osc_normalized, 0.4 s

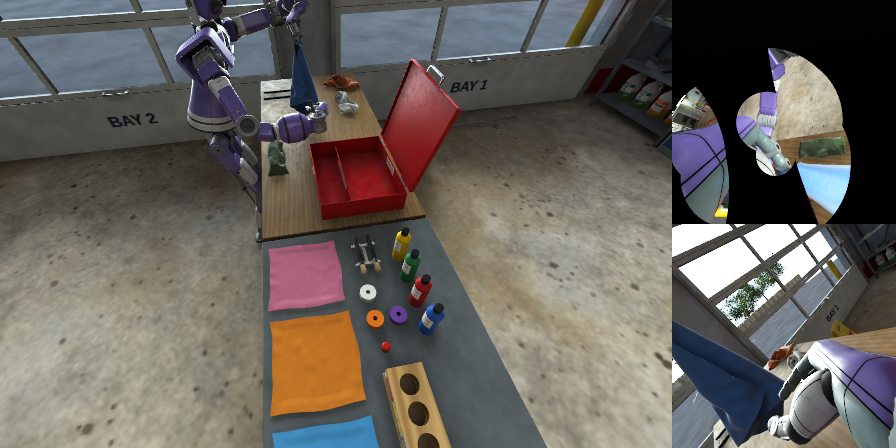R 419 -184 1065, -49 83 -25, 86 51 0, 12, tips 15 27 124, 15 65 126, 6 43 74, -10 40 66. L 404 -21 1294, 18 -22 -96, 77 64 0, 0, tips 15 -43 122, 21 -51 124, 6 -45 63, -10 -43 56. Base. Camera 312 -1496 1734, 10 64 -76, 98 -18 -2

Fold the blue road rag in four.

[0.000, 0.000, 0.000, 0.000, 0.000, 0.000, 0.76, 0.000, 0.000, 0.000, 0.000, 0.000, 0.000, 0.000, 0.000, 0.000, 0.000, 0.000, 0.000, 0.004, 0.004, 0.008, -0.202, -0.168, 0.005, 1.00, 0.000, 0.000, 0.000, 0.000, 0.000, 0.000, 0.000, 0.000, 0.000, 0.000, 0.000, 0.000, 0.000, 0.000, 0.000]
